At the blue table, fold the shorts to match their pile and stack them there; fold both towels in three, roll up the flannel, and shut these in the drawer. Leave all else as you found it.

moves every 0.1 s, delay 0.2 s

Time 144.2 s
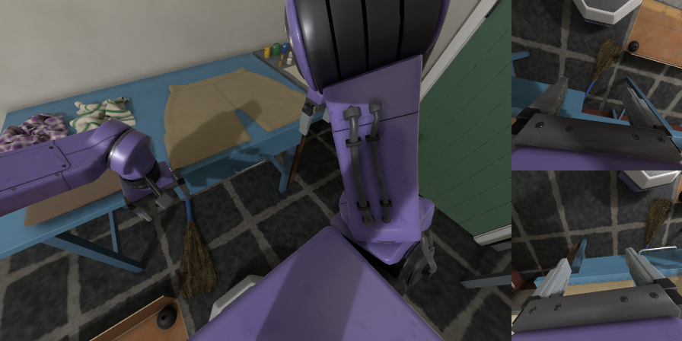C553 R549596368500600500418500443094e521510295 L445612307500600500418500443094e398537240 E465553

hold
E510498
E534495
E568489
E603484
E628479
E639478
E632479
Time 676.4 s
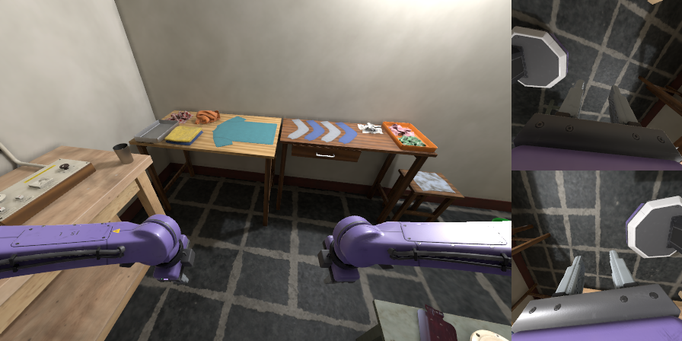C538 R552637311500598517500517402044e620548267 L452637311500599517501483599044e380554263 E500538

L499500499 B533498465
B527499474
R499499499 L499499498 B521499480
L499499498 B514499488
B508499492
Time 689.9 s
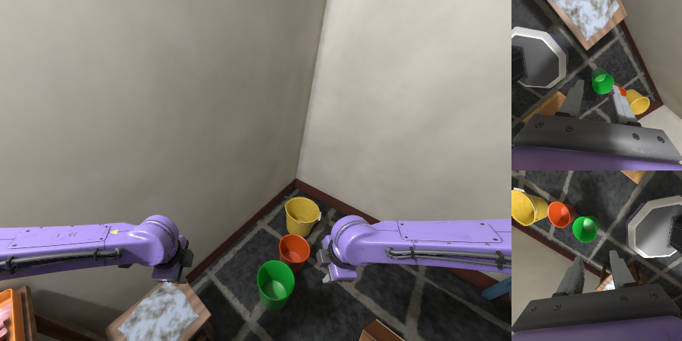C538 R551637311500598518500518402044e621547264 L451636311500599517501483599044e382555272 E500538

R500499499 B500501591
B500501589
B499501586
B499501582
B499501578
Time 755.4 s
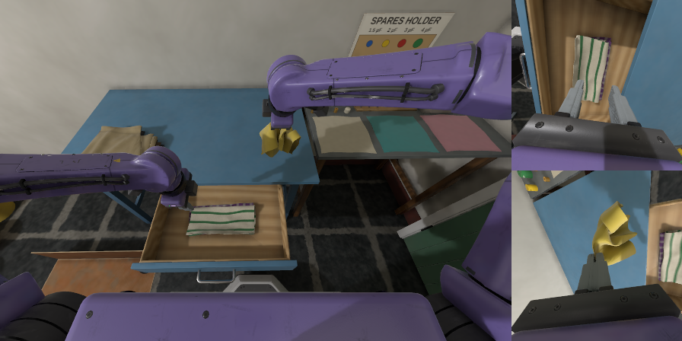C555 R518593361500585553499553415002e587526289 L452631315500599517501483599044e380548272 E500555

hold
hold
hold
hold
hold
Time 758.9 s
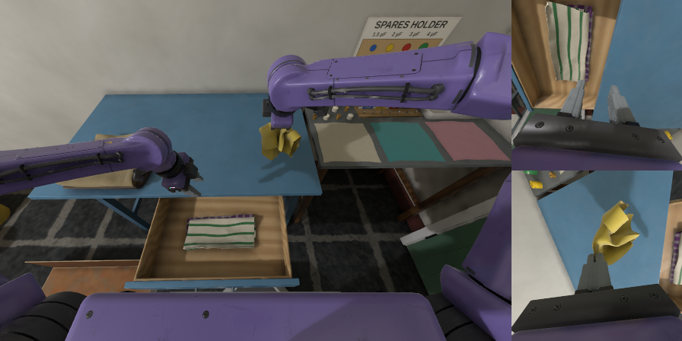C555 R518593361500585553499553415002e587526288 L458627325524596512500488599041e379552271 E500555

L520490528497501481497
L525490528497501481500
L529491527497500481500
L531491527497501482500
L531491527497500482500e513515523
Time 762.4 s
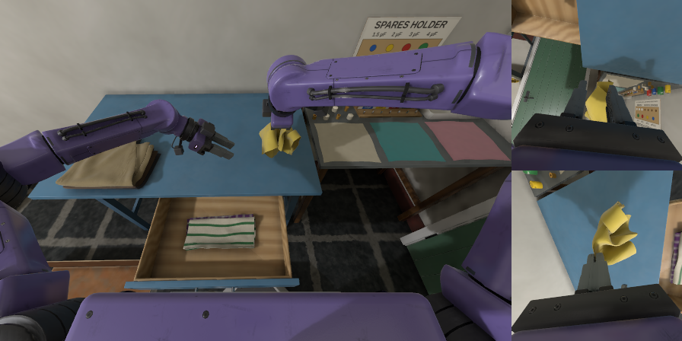C555 R518593361500585553499553415002e587526289 L483617353577564500500500600035e389564289 E500555

hold
hold
hold
hold
hold
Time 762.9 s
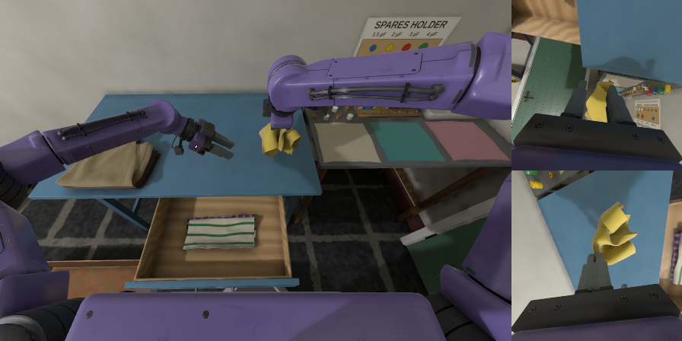C555 R518593361500585553499553415002e587526289 L483617353577564500500500600035e389564289 E500555

hold
hold
hold
hold
hold
hold
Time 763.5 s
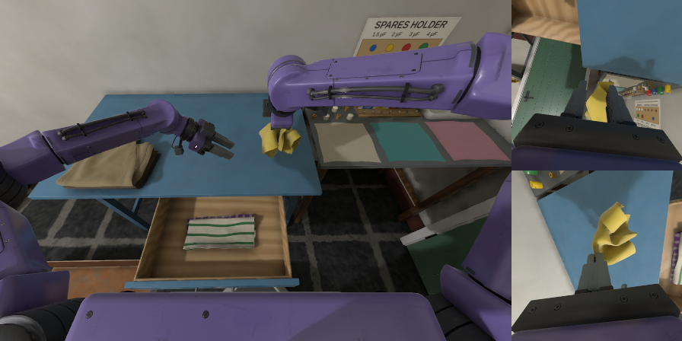C555 R518593361500585553499553415002e587526289 L483617353577564500500500600035e389564289 E500555

hold
hold
R499499501500495500500 L502500500500500498500
R499499503500489500500 L504500501500500496500
R499498504500485500500 L506500502500500494500
R499498505500483500500 L506500503500500494500
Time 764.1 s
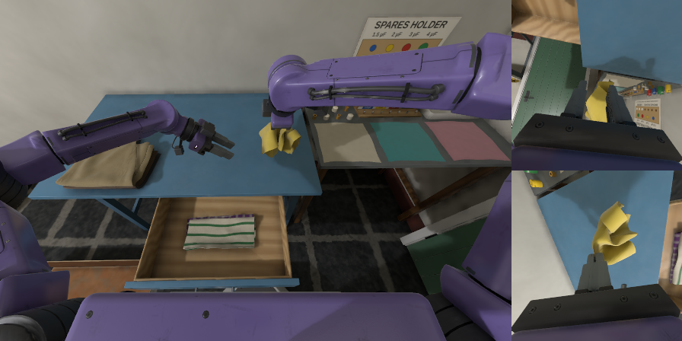C555 R518593361499585553501553415002e587526289 L483617353577563500500500600035e389564289 E500555

R498498504500483500500 L506500502500500494500
R498499504500483500500 L506500501500500494500
R498498504500484501500 L506500501500500493500
R498498504500484500500e514516503 L506500502500500493497
R499498505500484500500 L506500502500500493500
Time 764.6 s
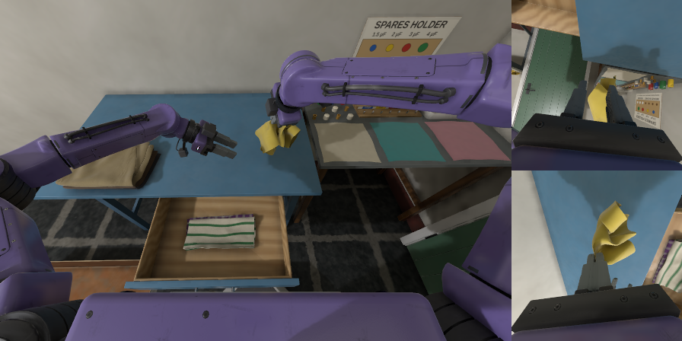C555 R517593363487585551522553418002e593531289 L486617354583556500500500600035e389568289 E500555

R498499504500484500500 L506500502500500494500
R498498504500484501500 L506500502500500494500
R498498503501483500500 L506499502500500493500
R499498503501483500500 L506499502500500493500
R499498503500483500500 L506500502500500493500
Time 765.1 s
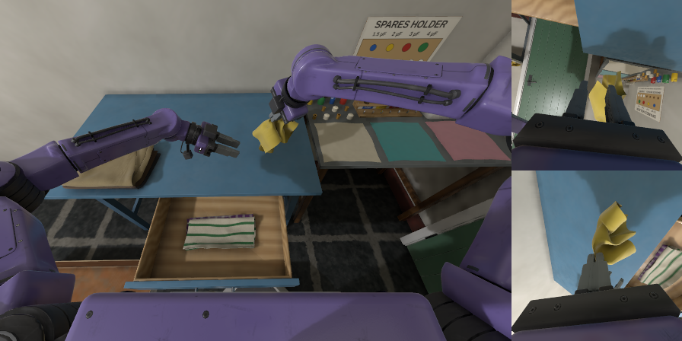C555 R516592365475585546540553425002e598537291 L488617354588548500500500600032e389572290 E500555

R499499504500484500500 L506500502500500494500
R499498504500484500500 L506500502500500494500
R498499503500484500500 L505500501500500494500
R499498503500484500500 L505499501500500493497
R499498502500483500500 L505500501500500493500
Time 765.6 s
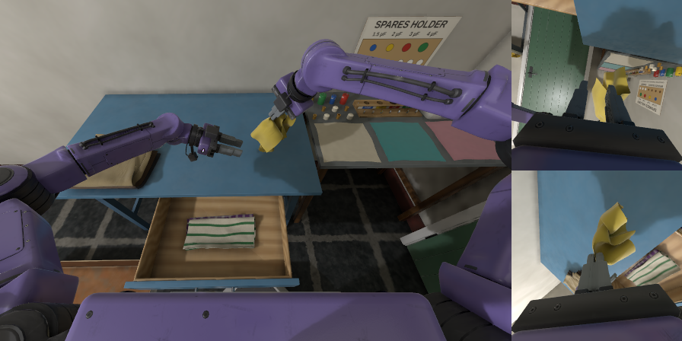C555 R516591366464585539558553438002e601542292 L491617355592539500500500600032e390576290 E500555

R499498503500484500500 L505499502500500494500
R499499502500489501500 L504500502500500496500
hold
L501500500
hold
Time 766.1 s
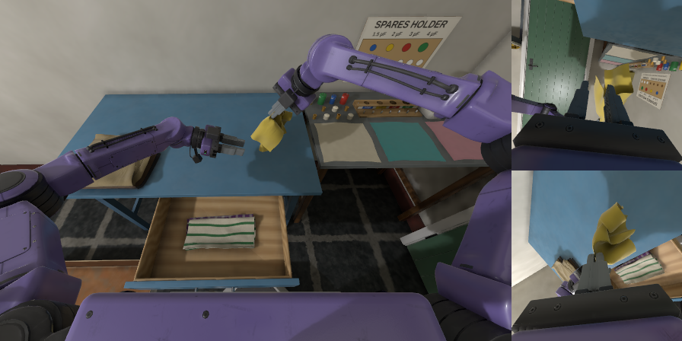C555 R515590367456585530569553451002e601546294 L493617356595532500500500600029e391580291 E500555

hold
hold
hold
hold
hold
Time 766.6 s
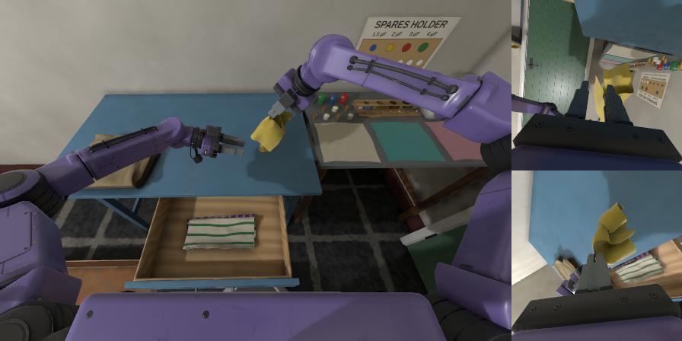C555 R515590367456585530569553451002e602547294 L493617356595531500500500600029e391580291 E500555

hold
hold
hold
hold
hold
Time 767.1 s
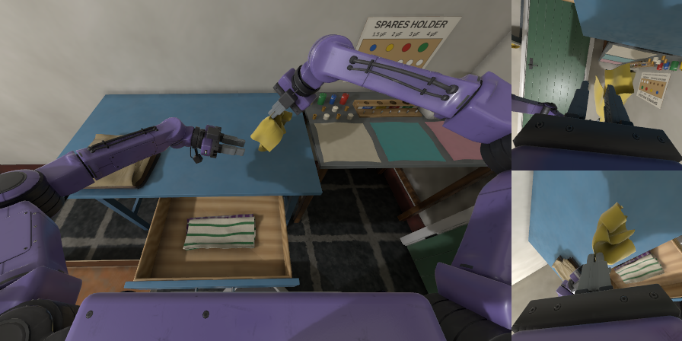C555 R515590367456585530569553451002e602547294 L493617356595531500500500600029e391580291 E500555

hold
hold
hold
hold
hold
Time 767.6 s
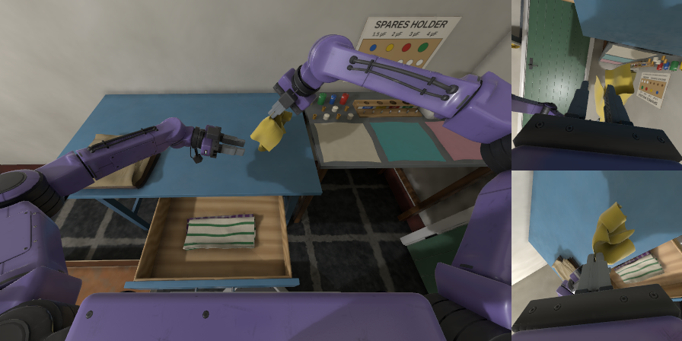C555 R515590367456585530569553451002e602547294 L493617356595531500500500600029e391580291 E500555

hold
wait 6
R499493500e499500501 L501496500500500495500
R499487500e498498501 L501492500500500489500
R498482500500500499500e496496501 L502488500500500485500
R498481500 L501487501500499484500
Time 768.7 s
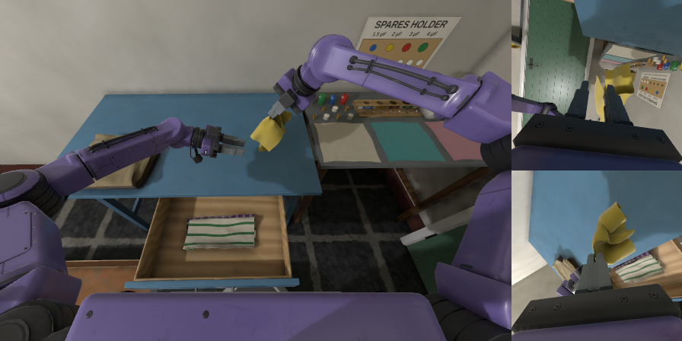C555 R515590367456585530569553451002e602547294 L493616356595530500500500600029e391580291 E500555

R497481500 L501487501501500484500
R498481500 L501487501500500483500
R498481499 L502487500500500483500
R498481500 L502487500500499484500
R498480500 L501487500501499484500
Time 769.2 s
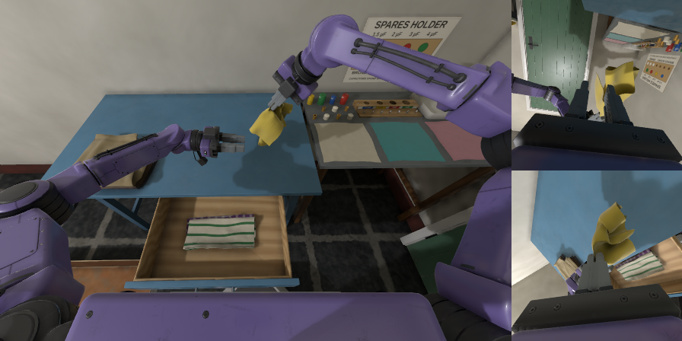C555 R514582367457585530570553451002e600545294 L494611356600508500500500600029e391588290 E500555

R498480500 L500487501501500484500
R498481500 L500488501500500483500
R498481500 L501488501500500484500
R498481500 L501488500500500484500
R498481500 L501487500500500484500
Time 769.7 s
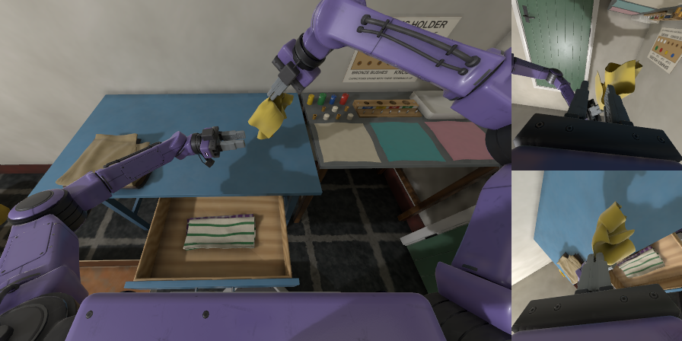C555 R514574367457585530570553451002e598541294 L494606357599484500500500600029e394595289 E500555

R497483499 L503487500500500484500
R497484500 L506486501500500484500
R497485500 L508485501500500484500
R498485500 L509485500500500484497
R498485500 L509485501500500484497
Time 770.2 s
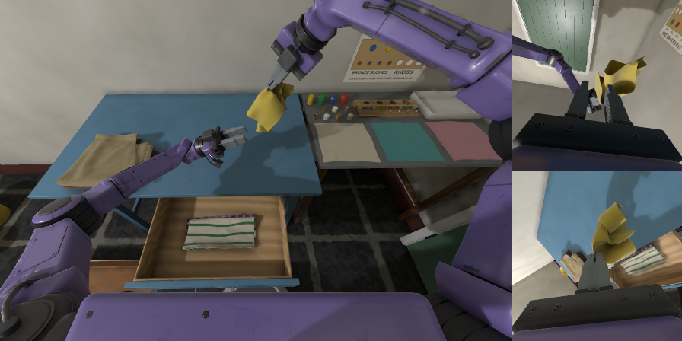C555 R513567367457585530570553451002e595538293 L495600357592462500500500600029e398602289 E500555

R498485500 L509485500500500484500
R497485500e494497502 L509486501500500484500
R497486500 L509485500500499484500e522518501
R497486500 L509486500500499484500e524518501
R498486500 L509485500500500484500e525517501
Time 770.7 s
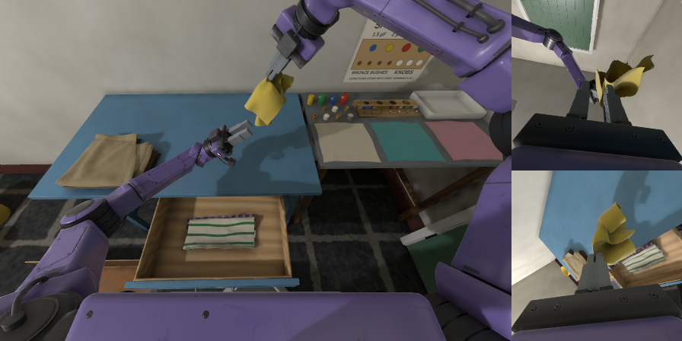C555 R512560367457585530570553451002e592535293 L499594357581441500500500600026e406609290 E500555

R498484499 L508486501500500484500
R498486499 L507487501500500485500
R498490499 L505491501500500489500
L503495500
R499498500
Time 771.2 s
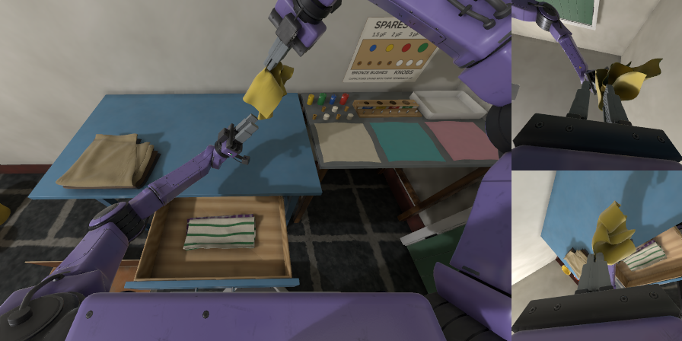C555 R511554367457585530570553451002e590534293 L502588357565424500500500600026e416616291 E500555

hold
hold
hold
hold
hold
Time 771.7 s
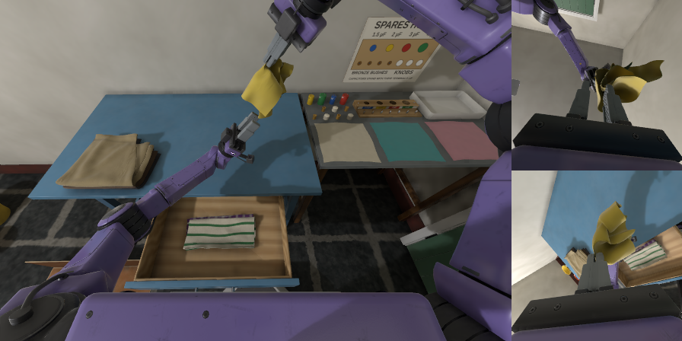C555 R510553367457585530570553451002e589533293 L503587357561421500500500600026e419617291 E500555

hold
hold
hold
hold
L503501497500500500497
L506502495500500501495
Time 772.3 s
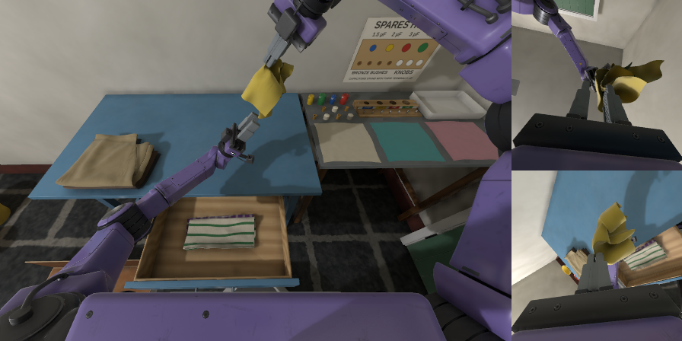C555 R510553367457585530570553451002e589533293 L503587357561421500500500600026e419617291 E500555

L509503493
L509502494
L510501496
L511500498
L511499499
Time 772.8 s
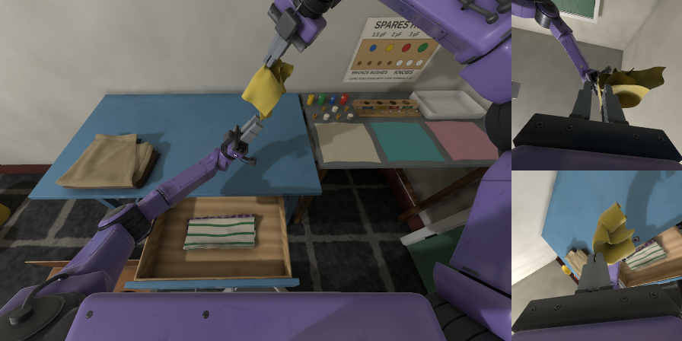C555 R510553367457585530570553451002e589533293 L506588355562422500500500600021e419617291 E500555

L511498500
L511498500
L511498500
L510496500
L509493500
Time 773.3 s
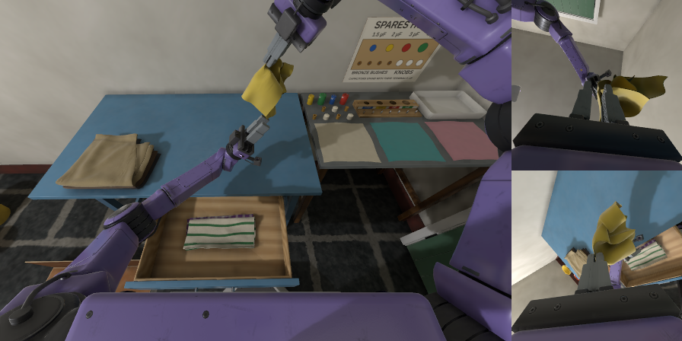C555 R510553367457585530570553451002e589533293 L511588355562422500500500600021e422618292 E500555

L508492501
L507491500
L507491500
L506491500
L502491501
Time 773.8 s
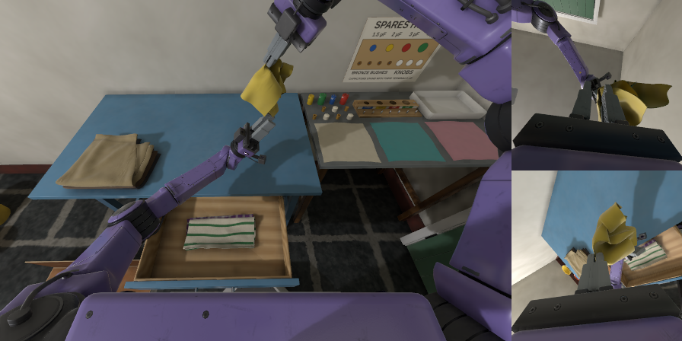C555 R510553367457585530570553451002e589533293 L514585355562422500500500600021e424617293 E500555

L497492501
L492491501
L491491501
L491492502
L492493502
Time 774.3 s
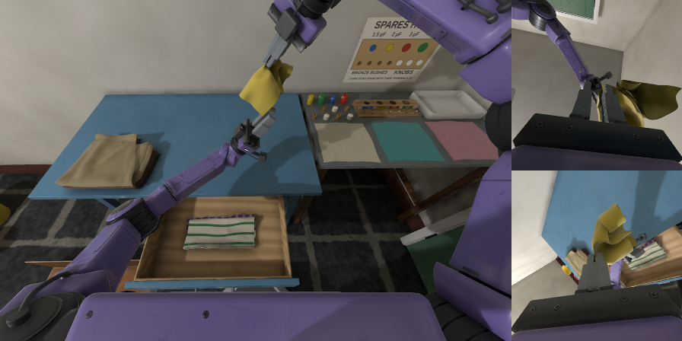C555 R510553367457585530570553451002e589533293 L514581356562422500500500600021e424616294 E500555

L492494502
L493494501
L495496501
hold
hold
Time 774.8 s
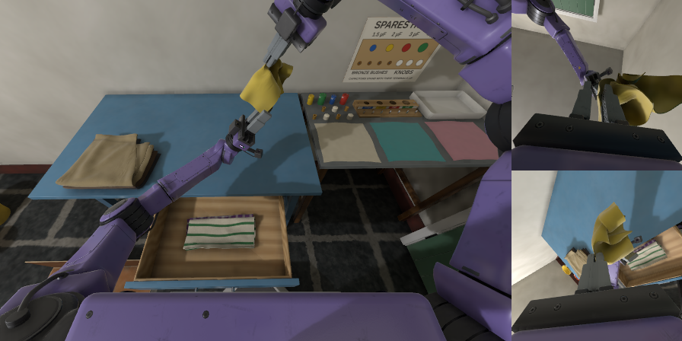C555 R510553367457585530570553451002e589533293 L511578356562422500500500600021e421615294 E500555

hold
hold
hold
hold
hold
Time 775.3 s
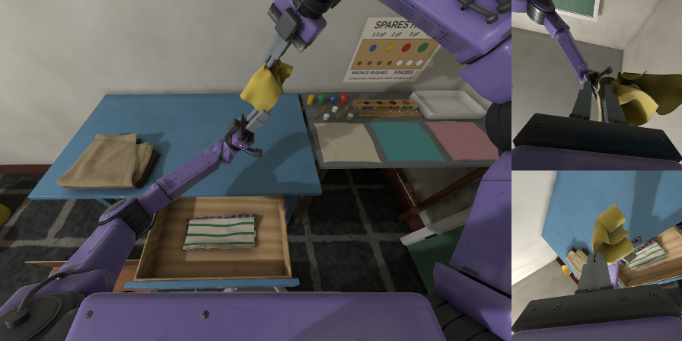C555 R510553367457585530570553451002e589533293 L510578357562422500500500600021e420615294 E500555

hold
hold
hold
hold
hold
hold
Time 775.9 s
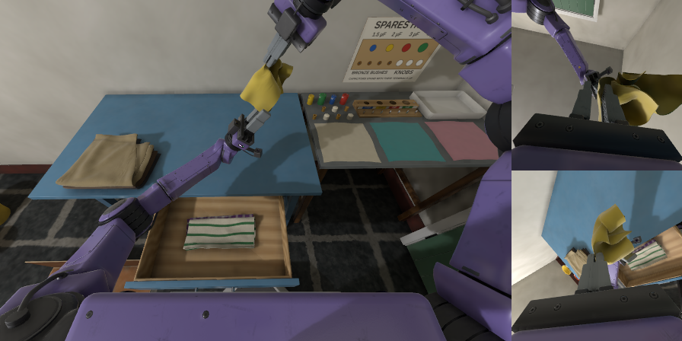C555 R510553367457585530570553451002e589533293 L510578357562422500500500600021e420615294 E500555

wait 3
L500499501501500500500
L501498501501500499493
L501498501
hold
hold
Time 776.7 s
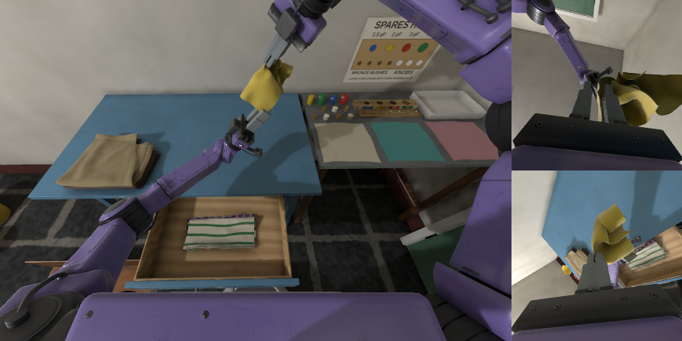C555 R510553367457585530570553451002e589533293 L510578357562421500500500600017e421614294 E500555

L500500500500500500493
L500500500500500500495
hold
hold
L500500500500500500497
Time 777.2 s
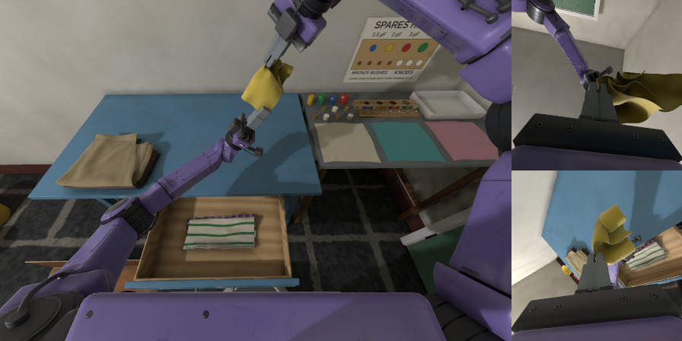C555 R510553367457585530570553451002e589533293 L510578357561421500500499600008e422614294 E500555

hold
L500500500500500500505
hold
hold
hold
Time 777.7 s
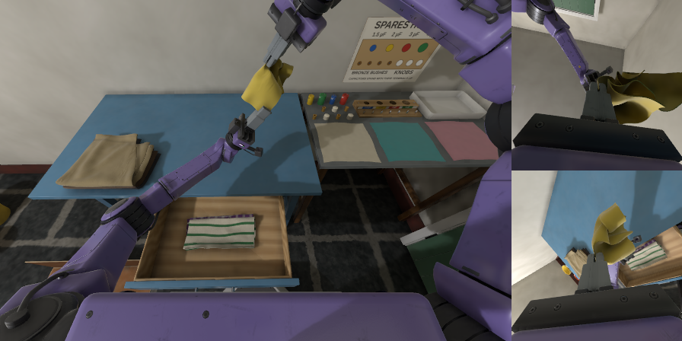C555 R510553367457585530570553451002e589533293 L510578357561421500500499600005e422614294 E500555

L500500500500500500495
hold
hold
hold
hold
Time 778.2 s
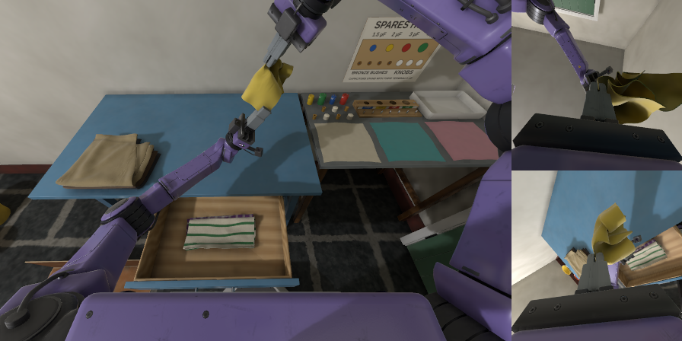C555 R510553367457585530570553451002e589533293 L511578357561421500500499600002e422614294 E500555

hold
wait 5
R503502501 L497499500495504505500
R505505502 L494498500491507509500
R507507503500499500500 L491497500487510513500
R507507502 L490497500486511514500
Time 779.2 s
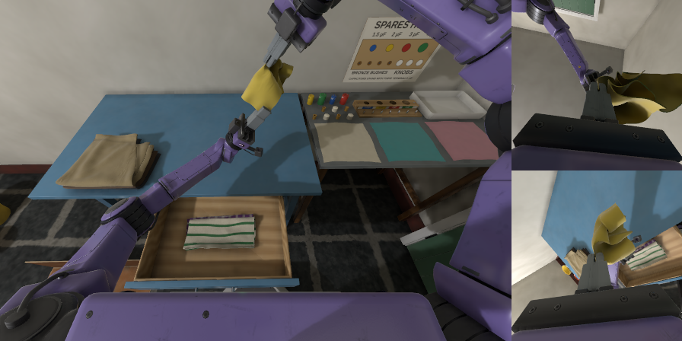C555 R510553367457585530570553451002e589533293 L510578357562421500501500600002e421614294 E500555

R507507502 L491497500486512514500
R508507502 L491497500486512514500
R508508503 L491497499486512514500
R508507503 L491497499486511514500
R507507503 L491497499486511514500
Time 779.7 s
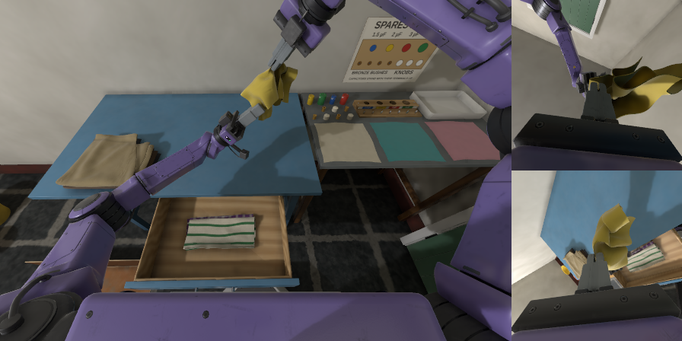C555 R513556369457585530570553452002e592535293 L507576357576436503514522597002e408606294 E500555

R507507503 L491497500486511513500
R505508503 L492498500485510512500
R502508503 L493498501483508510500
R499508502 L495498500481506509500
R498508502 L495498500481505508500
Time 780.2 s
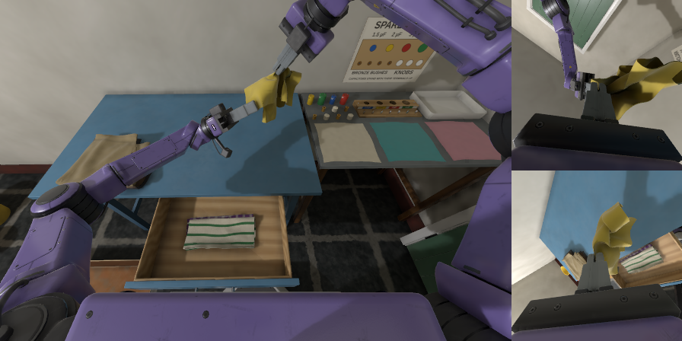C555 R517559370457585530570553452002e594537293 L503575357588453501523545587002e399595294 E500555

R498508501 L494498500481504508500
R499508502 L494498500481505508500
R499508502 L495498501481505508500
R499508503 L495498501481505508500
R498508502 L495498500481505508500
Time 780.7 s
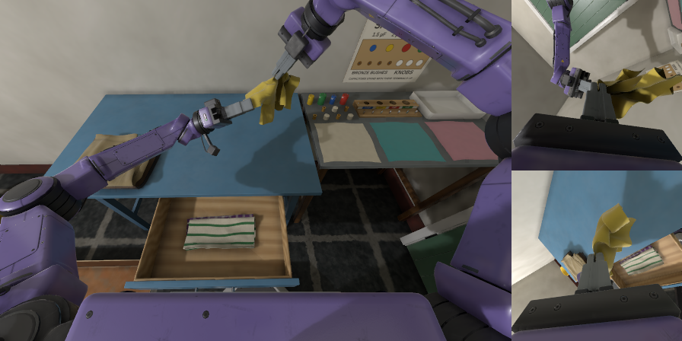C555 R516563371457585530570553452002e594538294 L501575357594465506522569569002e393586292 E500555

R498507502 L494498500481505509500
R498507502 L494498499480505509500
R498507502 L494498500480504508500
R499508502 L494499499481504508500
R499509502 L494498500481505508500
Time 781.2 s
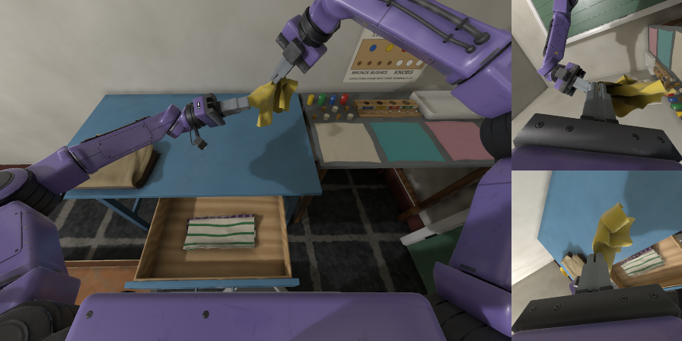C555 R515566372457585530570553452002e594539295 L498574358598479506516588545002e390577291 E500555

R499509503 L494498499481505508500
R498508503 L494498499480505508500
R498508502 L495498499481505508500
R498507502500500500510e500506503 L494498499481505508500
R500507501500500500507 L495498499483503507500
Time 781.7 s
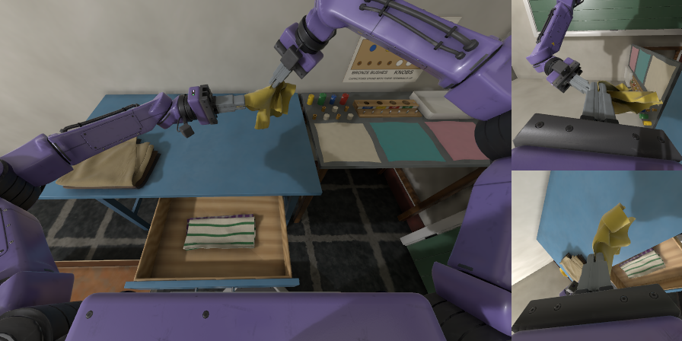C555 R515570373457585530570553452002e594540295 L495573357600492504507598517002e389569289 E500555

R501506501500500500505 L496500499484501506500
R502506500 L497500499486500504500
R502505499501500500510 L497500499487500504500
R502505499 L496499500487500503500
R502505500500500500508 L496499500487499504500
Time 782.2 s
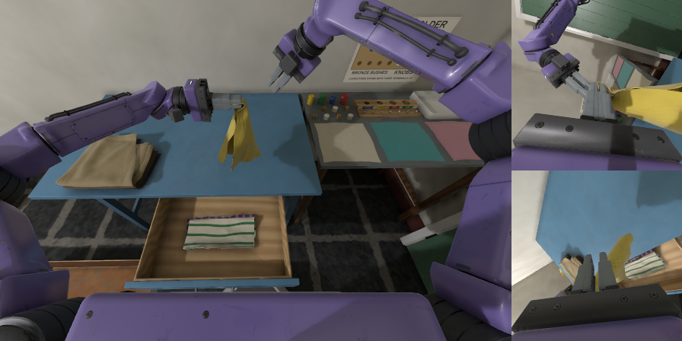C555 R514573374457585530570553452012e594542296 L493573357600503501497600492002e389562289 E500555

R502505500 L497500500487499503500
R503505500 L497500500486499504500
R508501498500499500500 L495500500484499504500
R514497497 L494499500482498504500
R519494495500498500500 L493500499481497505500
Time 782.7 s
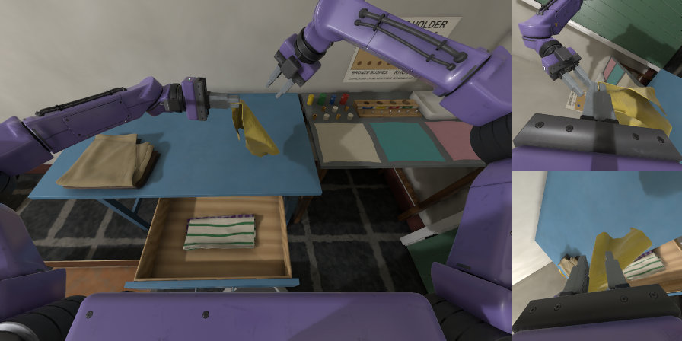C555 R515575374457585530570553452030e595543296 L492573357600508501493596473002e389559288 E500555

R520492494500498500500 L494500499481497505500
R520492494500498500500 L493499499481497505500
R520492494500498500500 L493500500481497505500
R520493495500497500500 L492500500480497505500
R520494495 L493500500481497505500
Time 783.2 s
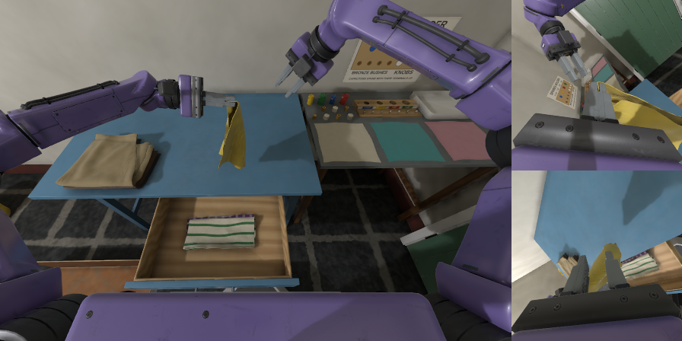C555 R522573372456585529571553454030e600543293 L489573357599515501488584448002e389554287 E500555

R518500494500496500500 L494499500483497504500
R517507492500496500500 L496500501485497503500
R515512491500495500500 L496500502487497503500
R515514491500495500500e515513494 L497500502488497503500
R515515491500495500500 L496500502488497503500
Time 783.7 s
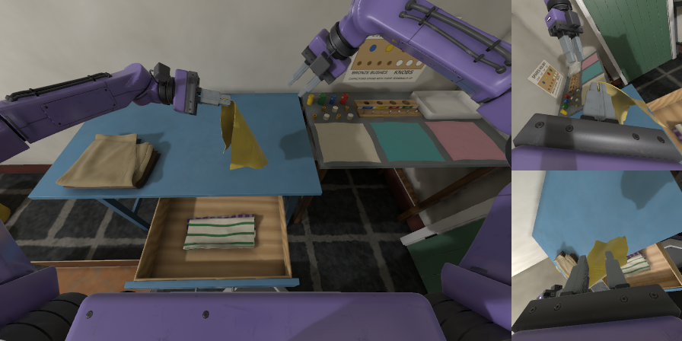C555 R530572369454585527573553457030e606544290 L486573357598522501486566427002e390549285 E500555

R515515491500495500500 L497500501488497503500
R515515491499495500500 L496499502488497503500
R514513491500495500500 L497500501488497503500
R510509494 L497500501
R505505497500498499500
